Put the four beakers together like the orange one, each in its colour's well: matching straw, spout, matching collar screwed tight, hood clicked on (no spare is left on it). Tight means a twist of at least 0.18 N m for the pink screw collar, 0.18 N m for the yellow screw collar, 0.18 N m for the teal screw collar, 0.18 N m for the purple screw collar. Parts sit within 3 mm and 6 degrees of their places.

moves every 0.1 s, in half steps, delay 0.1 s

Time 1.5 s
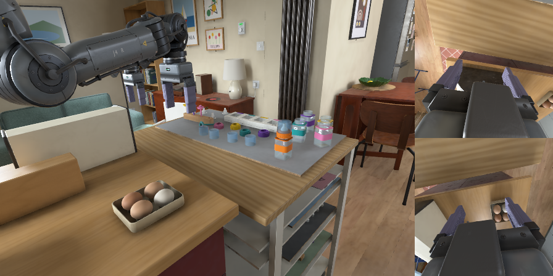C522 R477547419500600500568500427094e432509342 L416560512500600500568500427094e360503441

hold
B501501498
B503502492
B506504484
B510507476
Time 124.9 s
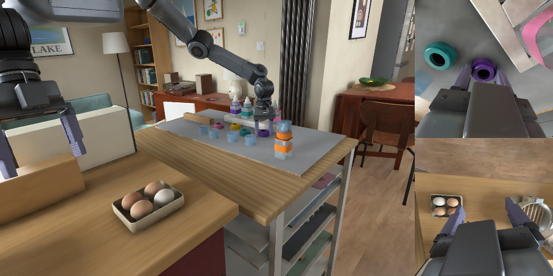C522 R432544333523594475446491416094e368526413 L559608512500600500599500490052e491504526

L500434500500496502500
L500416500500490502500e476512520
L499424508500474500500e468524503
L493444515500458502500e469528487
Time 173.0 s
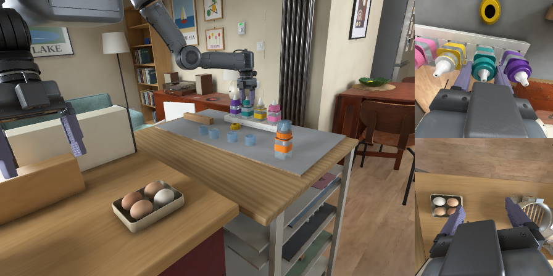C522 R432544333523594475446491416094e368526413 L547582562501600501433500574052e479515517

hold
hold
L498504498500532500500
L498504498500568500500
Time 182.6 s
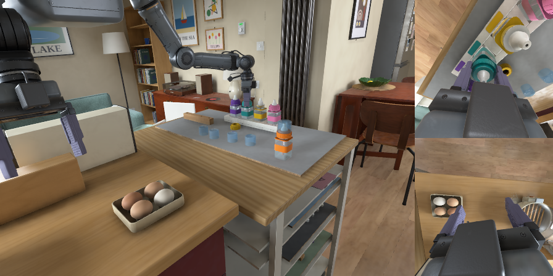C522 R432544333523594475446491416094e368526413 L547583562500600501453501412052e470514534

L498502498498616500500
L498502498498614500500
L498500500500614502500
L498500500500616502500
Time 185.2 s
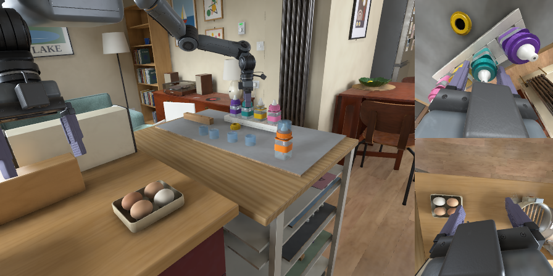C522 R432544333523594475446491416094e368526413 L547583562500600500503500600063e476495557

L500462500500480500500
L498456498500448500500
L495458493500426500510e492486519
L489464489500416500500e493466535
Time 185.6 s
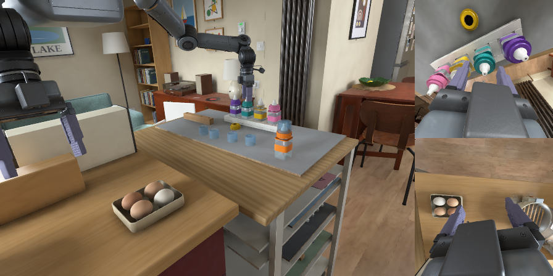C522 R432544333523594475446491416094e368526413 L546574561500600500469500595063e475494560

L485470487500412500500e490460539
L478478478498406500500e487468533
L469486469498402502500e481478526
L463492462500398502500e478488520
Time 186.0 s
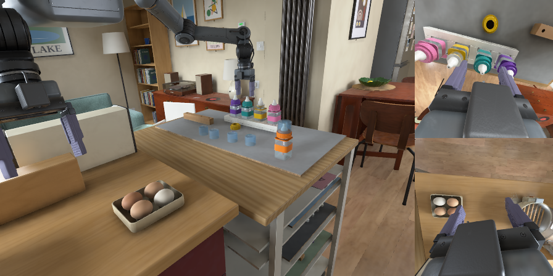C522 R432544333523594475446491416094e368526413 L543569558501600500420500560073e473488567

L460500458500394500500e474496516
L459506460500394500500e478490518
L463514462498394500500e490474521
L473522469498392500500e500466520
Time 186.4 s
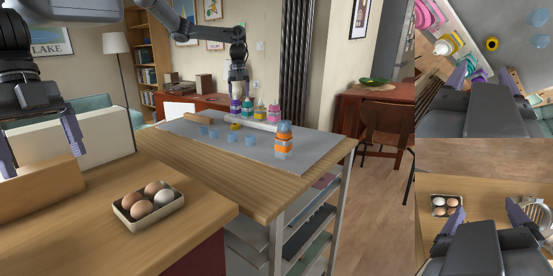C522 R432544333523594475446491416094e368526413 L533570548500600500403500475073e467483572

L476532476498392500500e511466515
L482542482500394500500e506492503
L491548491500394500500
L496556496498392500500
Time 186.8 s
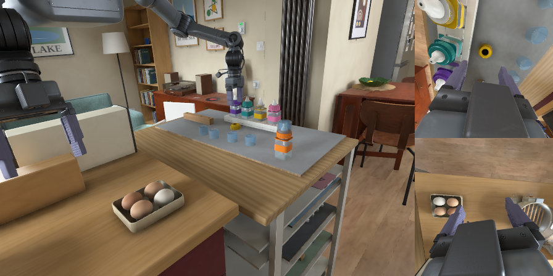C522 R432544333523594475446491416094e368526413 L529579544500600501452501412073e467483572

L498562498498394500500
L500564500500396500500
L500562500500398500500
L498550500500416500500
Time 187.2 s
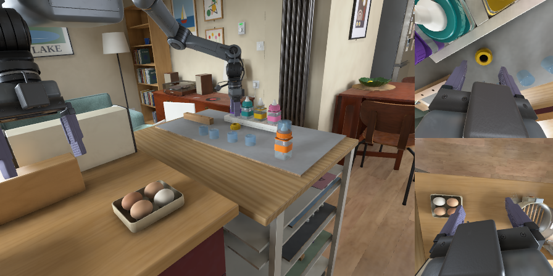C522 R432544333523594475446491416094e368526413 L529593544500600500531500405073e463497564

L498534500500442500500
L502518500500468500500
hold
hold
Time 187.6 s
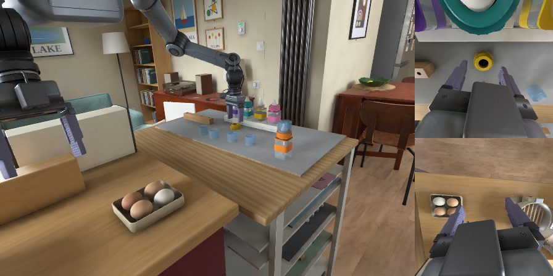C522 R432544333523594475446491416094e368526413 L529598544500600500557500418073e462501560

hold
hold
L500514500
L500532502
L500542500
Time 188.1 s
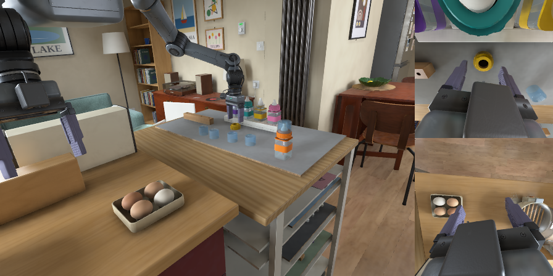C522 R432544333523594475446491416094e368526413 L529600544500600500556500417073e462502559

L500542500502498498500
L500532500
L498520500500500500472
L500508502
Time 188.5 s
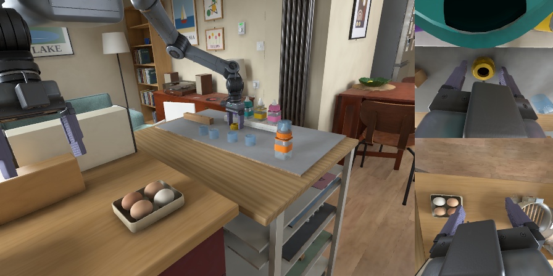C522 R432544333523594475446491416094e368526413 L529608544500600500557500418073e463504556

L502502502
hold
hold
hold
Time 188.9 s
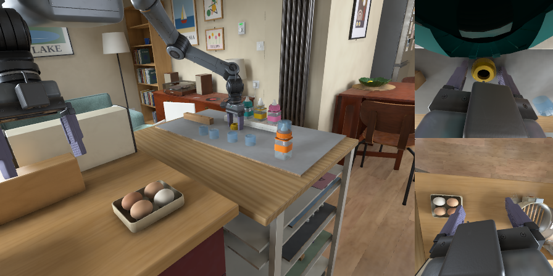C522 R432544333523594475446491416094e368526413 L529609544500600500557500417055e463504556

hold
hold
hold
L500500500500500500504e485518487
Le473534469
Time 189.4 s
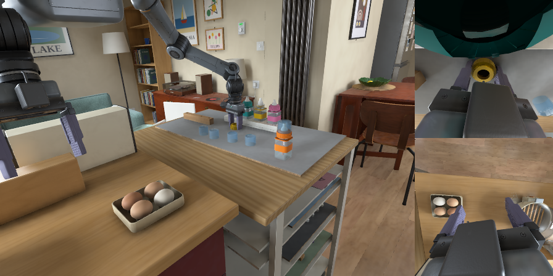C522 R432544333523594475446491416094e368526413 L529608544500600500556500417052e462506555

L498502498e469538461
Le472536459
Le474534457
Le474532455
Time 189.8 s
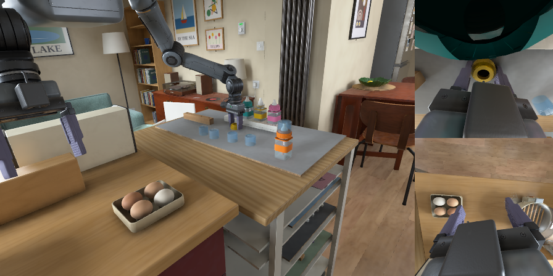C522 R432544333523594475446491416094e368526413 L529609544500600500556500417052e456514546

Le476530454
L500500500e478528452
Le480526452
Le482522452
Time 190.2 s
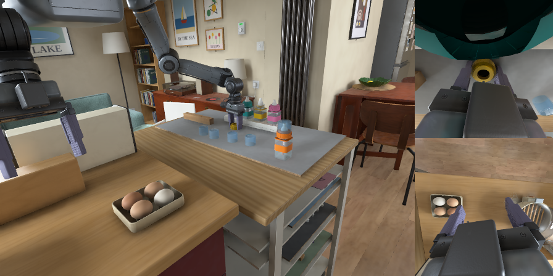C522 R432544333523594475446491416094e368526413 L529609544500600500556500417052e452520535

Le482520452
Le486516455
Le488514457
Le490512461
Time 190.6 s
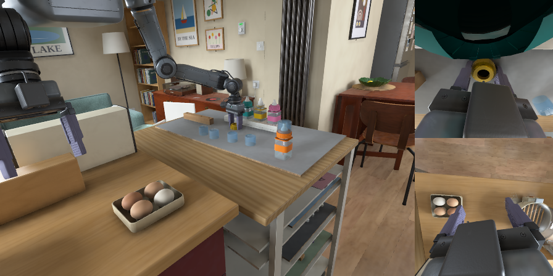C522 R432544333523594475446491416094e368526413 L529609544500600500557500418052e449524525

L500500500e491510463
Le493508463
Le495506465
Le499504470
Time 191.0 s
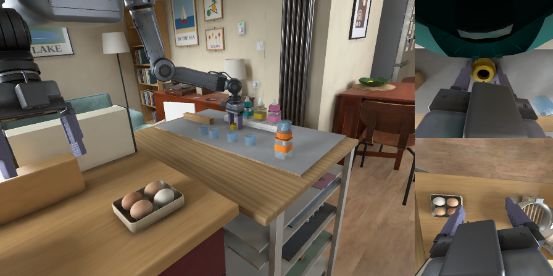C522 R432544333523594475446491416094e368526413 L529609544500600500557500418052e448526517

L500494500e498502474
L500476500e494502481
L500452502
L500424502502496500500
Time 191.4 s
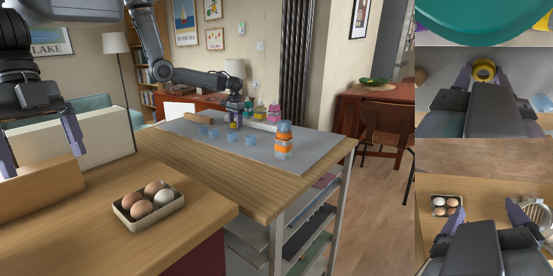C522 R432544333523594475446491416094e368526413 L529603544500600500557500417052e447526512

L502412500500478500500
L506424501500438500500
L512438501500404500500
L520448502500392502500
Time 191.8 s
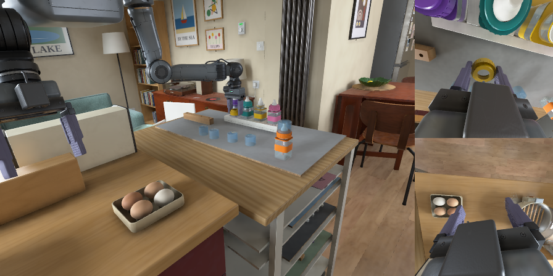C522 R432544333523594475446491416094e368526413 L530586544501600500586500449052e446527509

L530454503500390500500
L542458506500392500500
L548464506500392500500
L554468507500392500500
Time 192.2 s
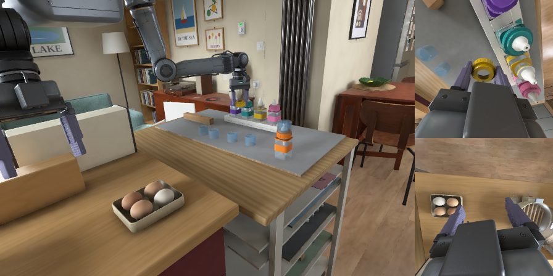C522 R432544333523594475446491416094e368526413 L538577545500600500595500530052e454525514

L556470505500392500500
L556470505500390500500
L558470507500390498500e561474518
L558470507500392498500e563470514
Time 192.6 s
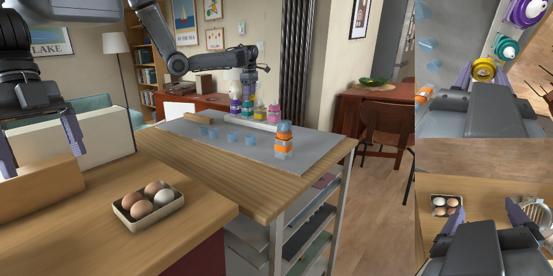C522 R432544333523594475446491416094e368526413 L551570546500600500541500591052e468520519

L554474507500392500500e567466510
L548484506500392500500
L534498503500402500500
L518512502500428500500
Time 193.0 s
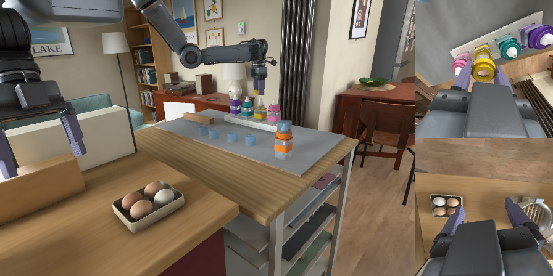C522 R432544333523594475446491416094e368526413 L561567548500600500463500593052e483512519

L506516501500456500500
L500510500500480500500
L500502500
hold
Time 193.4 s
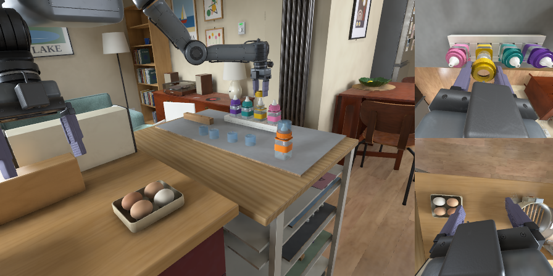C522 R432544333523594475446491416094e368526413 L562569548500600500444500583052e485510517

hold
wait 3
L500526500511500489500
L500548500522500480500
L492548495520500482500
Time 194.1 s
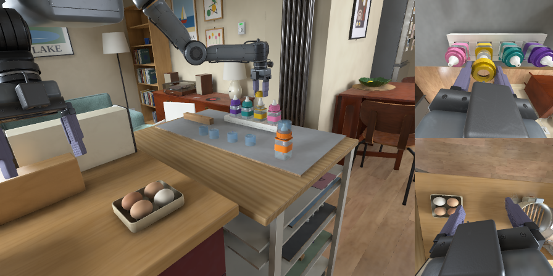C522 R433544334523594475446491416094e368526413 L562572548506600505444499583052e482514511

L494530495515500487500
L496518500509500493500
L498514498
L500510500
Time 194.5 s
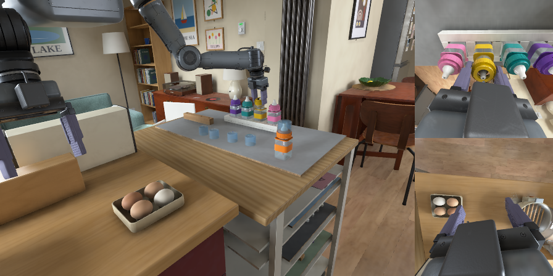C522 R432544333523594475446491416094e368526413 L561579547514598514444496583052e478516504

L502508500
L504506502
L506504505
L506504505491500507500
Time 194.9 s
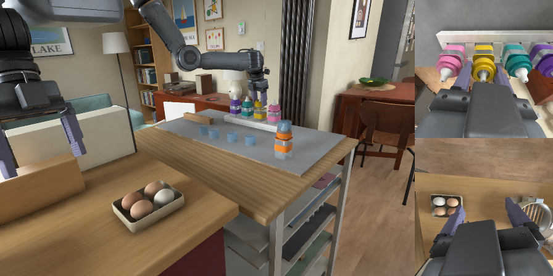C522 R432544333523594475446491416094e368526413 L562580548514598514444496583052e479516504

L504504502485500515500
L502504502482500518500
L496508498482500518500
L494514495489500511500
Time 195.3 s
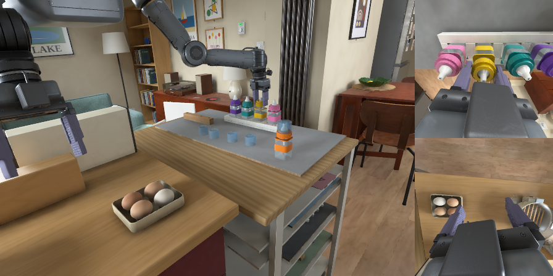C522 R432544333523594475446491416094e368526413 L563580548504600504444499583052e488510510

L492516495
L494512495498500502500
hold
hold
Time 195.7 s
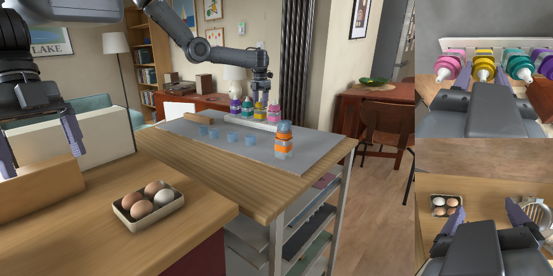C522 R432544333523594475446491416094e368526413 L562582548500600500444500583052e489509511

hold
L500504500500532498500
L500504500500568498500
L500504500500592498500
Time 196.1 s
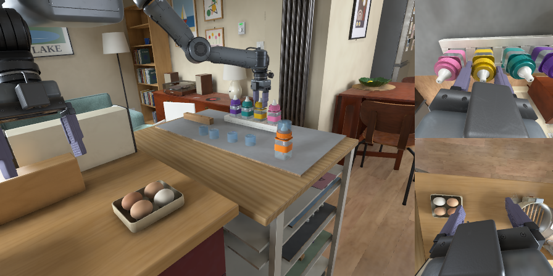C522 R432544333523594475446491416094e368526413 L562582548500600500459500591052e487510512

L500504500500604500500
L500504500500610500500
L500504500500610498500
L500504500500610498500
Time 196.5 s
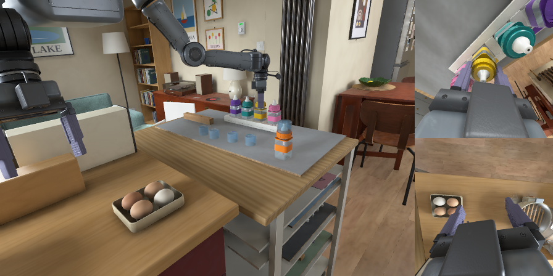C522 R432544333523594475446491416094e368526413 L562582548499600500535500594052e481514515

L500504500500612500500
L500504500500612500500
L500504500500612498500
L500504500500610500500
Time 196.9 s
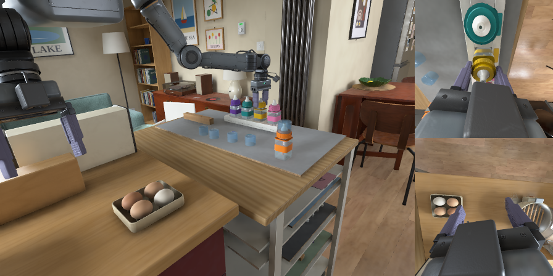C522 R432544333523594475446491416094e368526413 L562582548500600500593500536052e478515517

L500504500500612500500
L500504498500612500500e496498522
L498504498500610500500
L498504500500610500500
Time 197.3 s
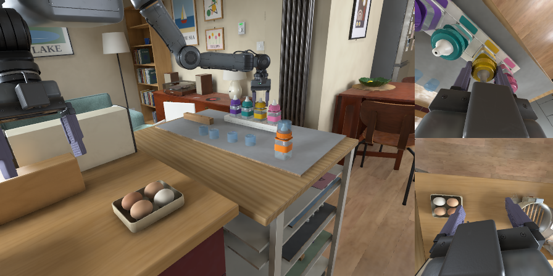C522 R432544333523594475446491416094e368526413 L562583548500600500589501454052e477515522

L498504500500612500500
L500504498500612500500
L500502498500612500500e515480534
L498502498500612500500
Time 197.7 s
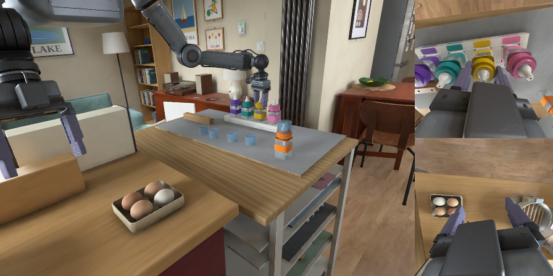C522 R432544333523594475446491416094e368526413 L562583548500600500525500403052e479512527

L498504500500612500500
L500502500500610500500
L500502498500608500500
L498502498500610500500
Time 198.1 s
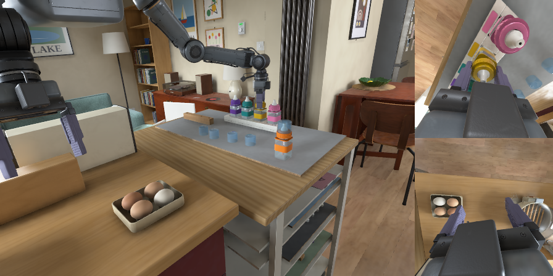C522 R432544333523594475446491416094e368526413 L562583548500600500444500417052e483506535

L498502500500610500500
L500502500500608500500
L500502500500608500500
L500502500500610500500
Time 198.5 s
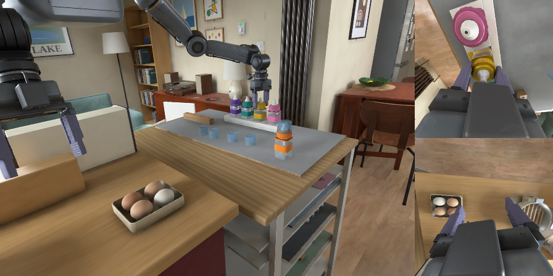C522 R432544333523594475446491416094e368526413 L562583548500600500401500487052e487499542

L500502500500610500500
L500502500500608500500e507484513
L500502500500608498500
L500502498500610498500
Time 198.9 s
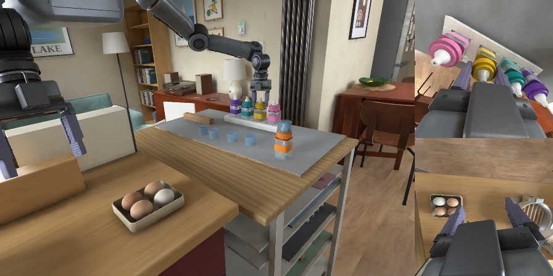C522 R432544333523594475446491416094e368526413 L562583548500600500424500565052e489495545

L500502498500606500500
L500502498500594500500
L500502500500578500512
L500502498500546500500
